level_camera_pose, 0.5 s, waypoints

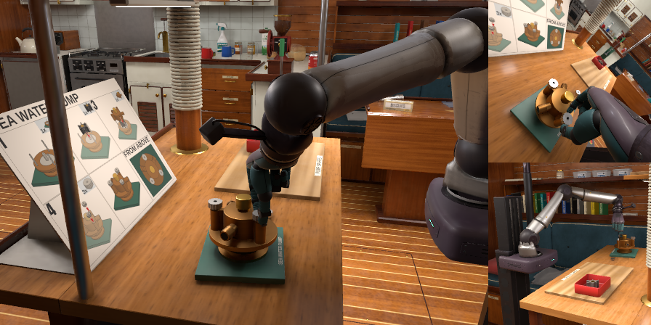R 28 319 605, 0 100 0, -18 0 98, 14, tips 15 26 124, 15 67 125, 7 45 62, -10 43 56, -22 42 51. Base. Camera 432, 0 36 93, 100 -1 0
R507580401500600500482500598014t500500500i500500500m500500500r500500500l500500500 B500500500

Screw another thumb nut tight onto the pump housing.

R507579401500600500401500516017t500497500i500501500m500499506r500499505l501498503
